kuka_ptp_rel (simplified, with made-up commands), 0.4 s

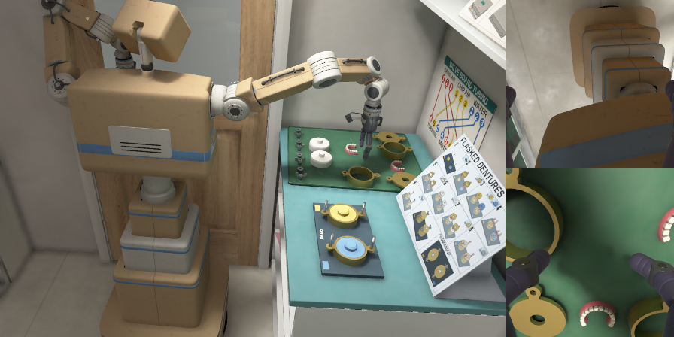R joints 10 120 -47 66 -68 42 59, 126 -741 83, -2 0 -100, 100 1 -2, 69, tips 0 -43 146, 0 43 147. L joints 139 19 -80 140 -65 46 -45, 185 129 172, 0 0 -100, 0 -100 0, 126, tips 0 75 146, 0 -74 147. Torso joints 431. Base. Camera -1212 -399 895, 82 4 -57, 7 -100 4

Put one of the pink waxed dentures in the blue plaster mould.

R: PTP_REL {A1 -27.28, A2 -0.27, A3 22.80, A4 -6.75, A5 4.18, A6 4.42, A7 9.47}
R: GRIP(69.0)
L: PTP_REL {A1 0.04, A2 -0.01, A3 0.10, A4 0.08, A5 0.06, A6 0.03, A7 0.17}
